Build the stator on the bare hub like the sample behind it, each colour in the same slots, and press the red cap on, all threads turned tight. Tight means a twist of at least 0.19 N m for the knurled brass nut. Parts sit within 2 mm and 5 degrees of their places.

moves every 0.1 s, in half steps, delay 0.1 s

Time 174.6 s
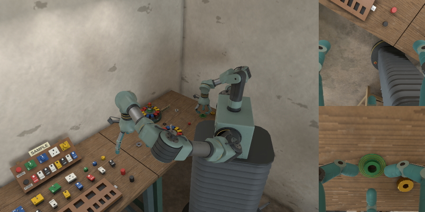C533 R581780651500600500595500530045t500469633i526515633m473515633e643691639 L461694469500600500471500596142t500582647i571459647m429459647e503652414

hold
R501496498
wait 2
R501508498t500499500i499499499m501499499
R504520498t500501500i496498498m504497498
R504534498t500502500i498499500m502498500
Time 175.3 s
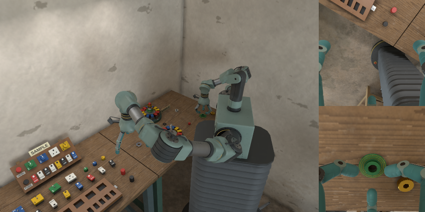C533 R581781651500600500595500530045t500469633i526515632m474515632e643691639 L461694469500600500471500596142t500582647i571459647m429459647e503652414

R503542500t500501500i499499500m501499500e484516511
R501540498t500502499i497498499m503498499
R501530498t500502500i500500501m500500501
hold
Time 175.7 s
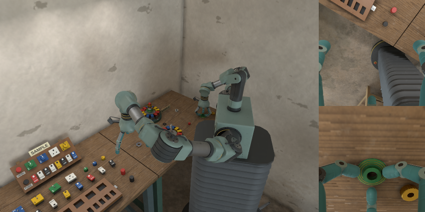C533 R581787651500600500595500531039t500471632i523513631m477513632e641692640 L461694469500600500471500596142t500582647i571459647m429459647e503652414

R502506497m499501501
hold
Rt500504500i496498500m504498500
Rt500505500i495497500m505498500
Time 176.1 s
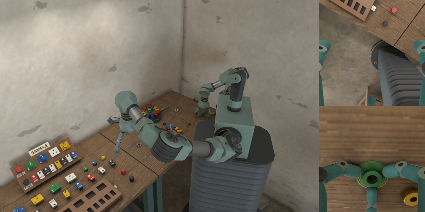C533 R581789651500600500595500530039t500472633i524514633m476514633e641693641 L461694469500600500471500596142t500582647i571459647m429459647e503651414

Rt500505500m505498500
R501498498t500503500i495497500m505497500
Rt500498500i496497500m500499500
Rt500499499i498499499m502499499
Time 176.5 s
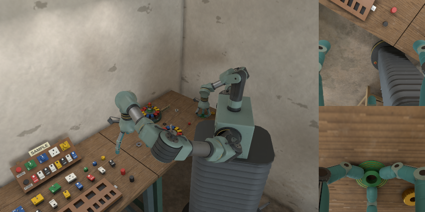C533 R581789651500600500595500531029t500477633i519511633m481511633e641693641 L461694469500600500471500596142t500582647i571459647m429459647e503651414

Rt500502498i496498497m505498497
Rt500505497i495498496m507497496
Rt500504498i496498497m505498497
Rt500503499
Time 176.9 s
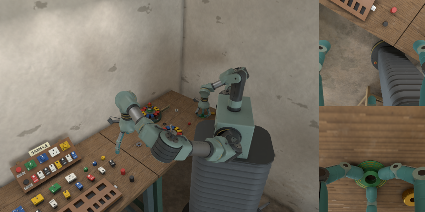C533 R581789651500600500595500531027t500477631i518510632m481510632e640693641 L461694469500600500471500596142t500582647i571459647m429459647e503651414

Rm504498498
hold
Rm504497498
hold
Ri496497498
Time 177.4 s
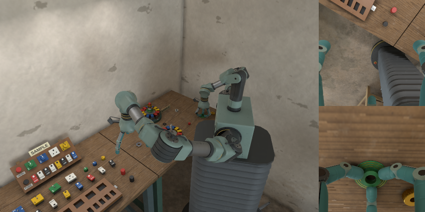C533 R581789651500600500595500531027t500477632i518510632m481510632e640693641 L461694469500600500471500596142t500582647i571459647m429459647e503651414

R501494498m505497497
R500480497
R493462490
R472440467
R447424440
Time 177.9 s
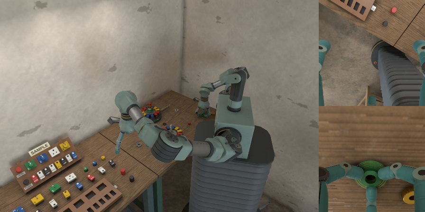C533 R581787651500600500595500530027t500477632i518509632m481510632e641693641 L461694469500600500471500596142t500582647i571459647m429459647e503651414

R417416413
R396416392e422514537
R384420378
R379424372
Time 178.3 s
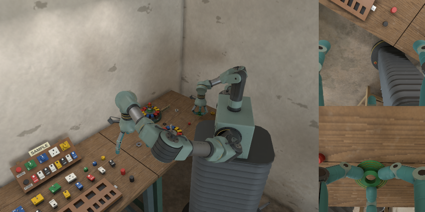C533 R570776640500600500595500530027t500477632i518509632m481510632e636692643 L461694469500600500471500596142t500582647i571459647m429459647e503652414

R377426371
R378430369
R377432368
R377434368
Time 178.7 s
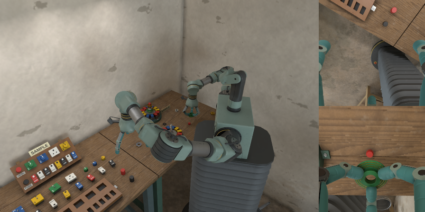C533 R551765621500600500595500530027t500477632i518509632m481510632e615695650 L461694469500600500471500596142t500582647i571459647m429459647e503652414

R377436368e282492492
R377438371e285486474
R385446379e304480458
R397456391
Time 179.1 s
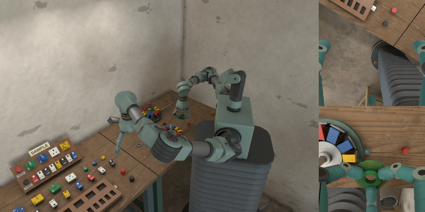C533 R532755601500600500595500530027t500477632i518509632m481510632e583695650 L461694469500600500471500596142t500582647i571459647m429459647e503651414

R415472407
R432488424
R456506449
R474518471
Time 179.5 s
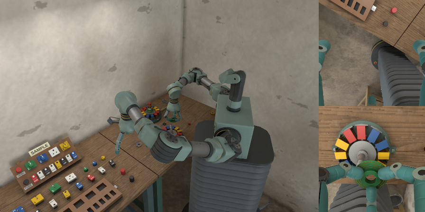C533 R517750586500600500595500530027t500477632i518509632m481510632e559693643 L461694469500600500471500596142t500582647i571459647m429459647e503651414

R490518487
hold
hold
hold
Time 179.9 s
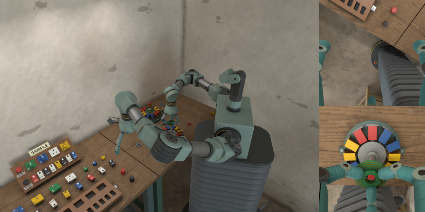C533 R514753582500600500595500531027t500477632i518509632m481510632e554695640 L461694469500600500471500596142t500582647i571459647m429459647e503651414

hold
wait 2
R504498501t500504498i496497498m504497498
hold
hold
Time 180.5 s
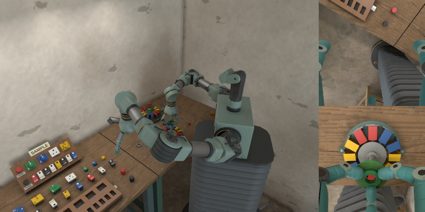C533 R514753583500600500595500531027t500477632i518509632m481510632e554695640 L461694469500600500471500596142t500582647i571459647m429459647e503651414

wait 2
R504506501500500503500
R504516501501500506500
R506530502
R504538501
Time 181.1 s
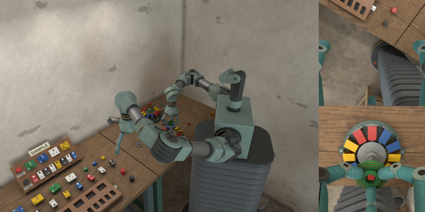C533 R514754583499600500595501530027t500477632i518509632m481510632e555695641 L461694469500600500471500596142t500582647i571459647m429459647e503651414

R504544501
R503542500
R501536498
R501524498
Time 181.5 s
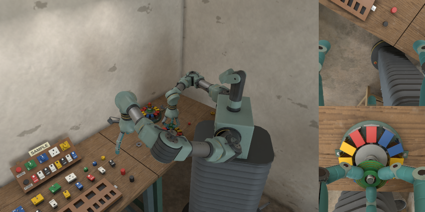C533 R515760583498600500595502531027t500477632i518509632m481510632e555699641 L461694469500600500471500596142t500582647i571459647m429459647e503651414

R501514498499500502500
hold
hold
hold
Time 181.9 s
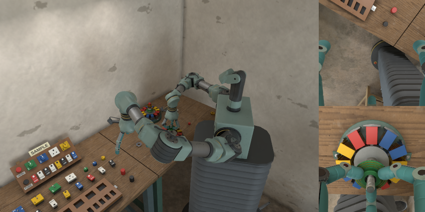C533 R514764583497600500595503530027t500477632i518509632m481510632e556701641 L461694469500600500471500596142t500582647i571459647m429459647e503651414

hold
R503508500
R503518500
R503530500
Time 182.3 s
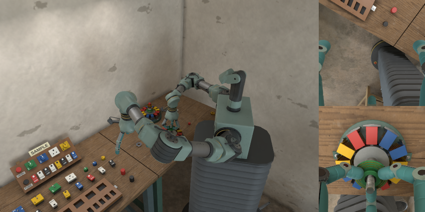C533 R515764583497600500595503530027t500477632i518509632m481510632e556701641 L461694469500600500471500596142t500582647i571459647m429459647e503651414

R500536500
R501534498
R501528498
hold
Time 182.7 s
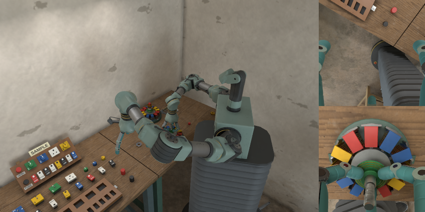C533 R515770583497600500595503530027t500477632i518509632m481510632e556704641 L461694469500600500471500596142t500582647i571459647m429459647e503651414

hold
Ri497497498
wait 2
Rt500502499i498498499m502498499
R503496500t500501500i499500500m500499500
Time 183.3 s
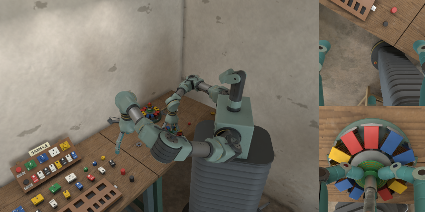C533 R514772583497600500595503530027t500477632i518509632m481510632e556706640 L461694469500600500471500596142t500582647i571459647m429459647e503651414

R503492500t500498500i501501500m499501500
R503486500t500499500
R503470500t500499500i501500500m499501500
R503450500t500497500i503502500m497501500
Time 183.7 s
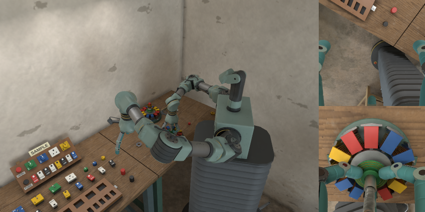C533 R515771583497600500595503530030t500475632i519510632m480510632e556705641 L461694469500600500471500596142t500582647i571459647m429459647e503651414

R500412500t500496500i506504500m496503500
R502376501m496503500
R504340505
R506320515
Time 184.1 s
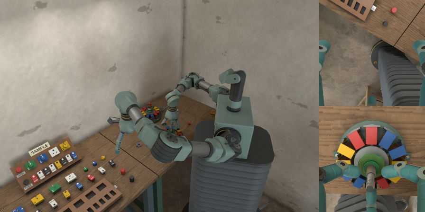C533 R514761583497600500595503530039t500472632i524513632m477513632e556699641 L461694469500600500471500596142t500582647i571459647m429459647e503651414

R512320541
R517340575501500498500
R524398615
R530464650500500497500
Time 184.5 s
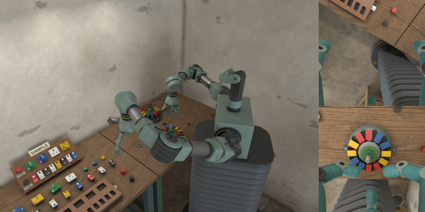C533 R515734588497600500595503530041t500471632i525514632m475514632e560685643 L461694469500600500471500596142t500582647i571459647m429459647e503651414

R534528668
R533568672
R531592668501500498500
R532606664
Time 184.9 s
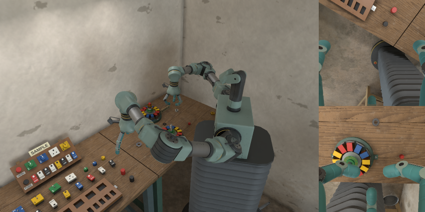C533 R519733612498600499595502530041t500471632i525514632m475514632e579685649 L461694469500600500471500596142t500582647i571459647m429459647e503652414

R530612660
R531616656
R531618653503500500500
R531618648
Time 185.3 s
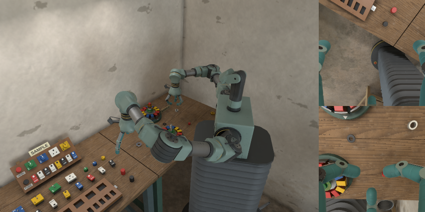C533 R523750636499600499595501530041t500471632i525514632m475514632e593692651 L461694469500600500471500596142t500582647i571459647m429459647e503652414

R527614638
R525604624503500500500
R519590602
R517576580
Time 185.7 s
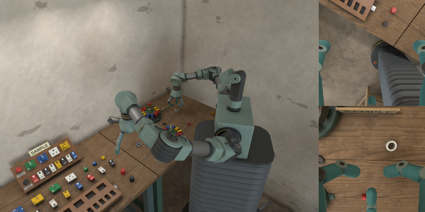C533 R527768659499600499595501530041t500471632i525514632m475514632e597696651 L461694469500600500471500596142t500582647i571459647m429459647e503652414

R512558554
R509542534
R505524516
R502512507
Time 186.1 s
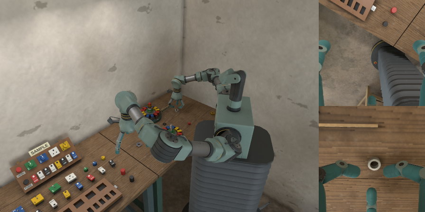C533 R529779669500600500595500530041t500471632i525514632m475514632e595699651 L461694469500600500471500596142t500582647i571459647m429459647e503652414

hold
hold
hold
hold
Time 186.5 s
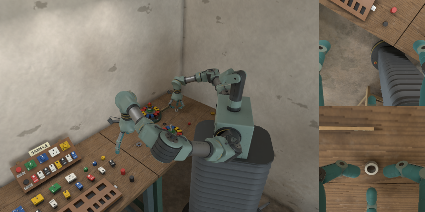C533 R529781671499600500595500530041t500471632i525514632m475514632e594699651 L461694469500600500471500596142t500582647i571459647m429459647e503652414

hold
hold
R501494496
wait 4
R502506497t500503500i499500500m501500500
R502518497500502500500t500505499i496498498m504498498
R502534497t500502500i499500500m501500500e477506500
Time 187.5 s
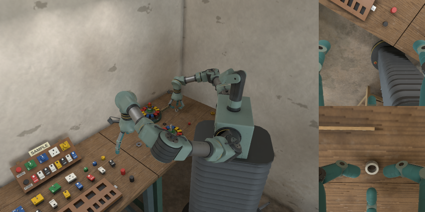C533 R529780670499600500595500530041t500472632i525514632m475514632e594699651 L461694469500600500471500596142t500582647i571459647m429459647e503651414

R501542496t500503500i497498499m504498499e473510500
R500540497500502500500t500500501i499500501m501500501
R501530498t500501500i498499500m502499500
R501516498500500500500t500501500i499499501m502499501
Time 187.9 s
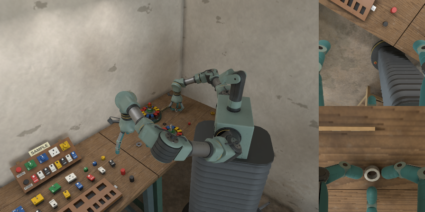C533 R529787670500600500596500529034t500476632i522513631m479512632e592700651 L461694469500600500471500596142t500582647i571459647m429459647e503652414

R501506498500498500500t500504500i497498501m503498501
R502500497i497498501m504498501
R502498497t500504500i496498500m504498500
Rt500503500i495498500m505497500
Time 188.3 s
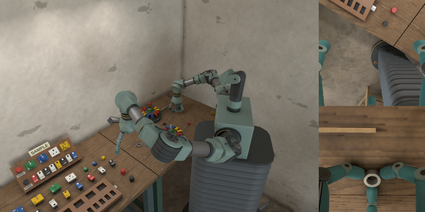C533 R529789670500600500595500530028t500479632i520511633m481511633e591701651 L461694469500600500471500596142t500582647i571459647m429459647e503652414

Rt500503500i495498500m504497500
Rt500500499i498499498m502499498
Rt500502498i495497496m505497496
Rt500505497i492495494m509495494
